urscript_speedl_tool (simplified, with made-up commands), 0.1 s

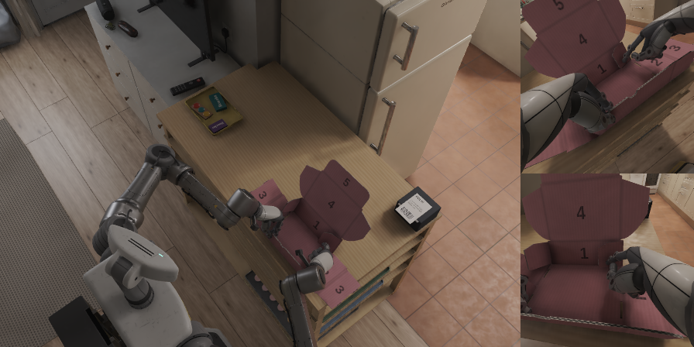R 137 1693 755, -38 80 47, 88 15 46, 0, tips 27 85 102, 32 118 132, 6 43 71, -11 40 64. L 4 1670 829, -2 97 -24, -89 -12 -44, 0, tips 17 -41 134, 26 -55 136, 5 -52 132, -11 -47 60. Base. Camera 2549, -2 84 55, 100 2 0

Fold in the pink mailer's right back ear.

right: speedl(in_tool([-0.160, -0.066, -0.135, 0.00, 0.00, 0.00]), a=5)
right: rq_move(255)
right: set_thumb([0.000, 0.000, 0.000])
right: set_index([0.000, 0.000, 0.000])
right: set_middle([0.000, 0.000, 0.000])
right: set_ring([0.000, 0.000, 0.000])
left: speedl(in_tool([0.000, 0.000, 0.000, 0.00, 0.00, 0.00]), a=5)
left: rq_move(255)
left: set_thumb([0.000, 0.000, 0.000])
left: set_index([0.000, 0.000, 0.000])
left: set_middle([0.000, 0.000, 0.000])
left: set_ring([0.000, 0.000, 0.000])
set_base([0.000, 0.000, 0.00])
